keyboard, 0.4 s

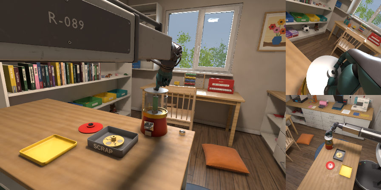R 78 153 740, -21 98 4, 18 0 98, 5, tips 18 28 105, 18 66 106, 7 32 70, -8 29 65, -17 31 57. Base. Camera 380, 1 24 97, 100 -4 0

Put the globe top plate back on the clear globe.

> f9 x5
